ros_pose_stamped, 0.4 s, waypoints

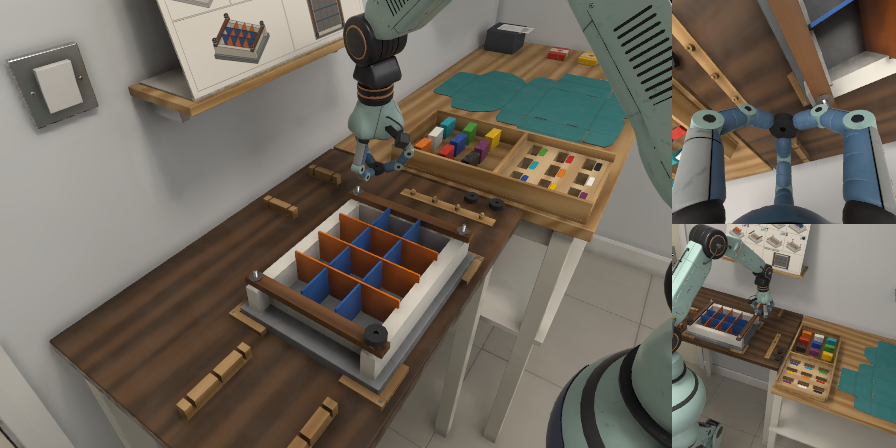R 485 -219 100, 1 -9 -100, 87 49 -4, 23, tips 0 -21 132, 17 10 131, -16 9 132. Base. Camera 115 436 554, 46 -65 -61, -82 -57 -2
pose: {position: {x: 0.4854, y: -0.2186, z: 0.0998}, orientation: {x: 0.504, y: 0.863, z: -0.038, w: 0.027}}
gripper: {position: 0.0235}
thumb: {thumb_x: 0.0000, thumb_y: -0.0209, thumb_z: 0.1318}
index: {index_x: 0.0169, index_y: 0.0097, index_z: 0.1315}
middle: {middle_x: -0.0164, middle_y: 0.0092, middle_z: 0.1318}
base: {forward: 0.0000, left: 0.0000, turn_left: 0.000}

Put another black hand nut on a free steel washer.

pose: {position: {x: 0.4930, y: -0.1684, z: 0.1053}, orientation: {x: 0.503, y: 0.863, z: -0.036, w: 0.024}}
gripper: {position: 0.0087}
thumb: {thumb_x: 0.0000, thumb_y: -0.0160, thumb_z: 0.1284}
index: {index_x: 0.0096, index_y: 0.0056, index_z: 0.1279}
middle: {middle_x: -0.0086, middle_y: 0.0054, middle_z: 0.1278}
base: {forward: 0.0001, left: 0.0000, turn_left: 0.000}
